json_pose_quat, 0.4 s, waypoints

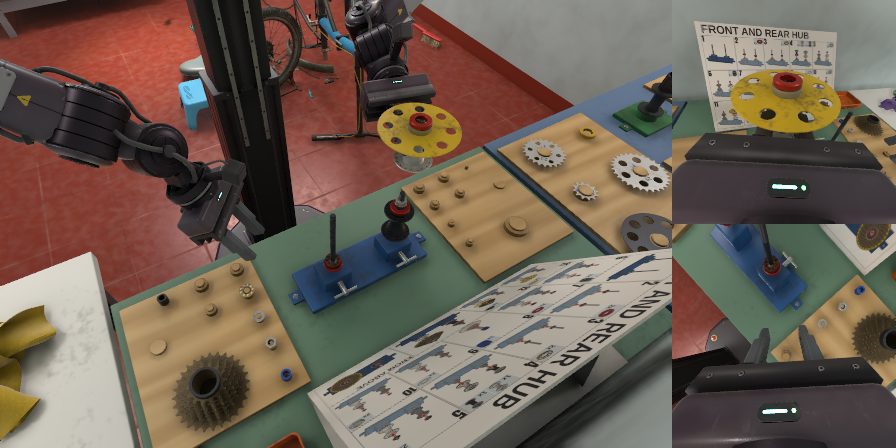R 357 -155 122, 29 37 -88, 79 -61 0, 41. L 398 121 241, 94 -25 -21, -26 -97 0, 24. Base. Camera 746 -216 653, -53 30 -80, 49 87 0
{"right": {"position": [0.357, -0.155, 0.122], "rotation": [0.108, -0.870, -0.429, -0.217], "gripper": 0.041}, "left": {"position": [0.398, 0.121, 0.241], "rotation": [0.082, 0.772, -0.100, 0.623], "gripper": 0.024}, "base": [0.000, 0.000, 0.000]}

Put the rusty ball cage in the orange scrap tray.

{"right": {"position": [0.381, -0.066, 0.121], "rotation": [0.081, -0.913, -0.221, -0.334]}, "left": {"position": [0.398, 0.121, 0.242], "rotation": [0.082, 0.771, -0.100, 0.623], "gripper": 0.000}}
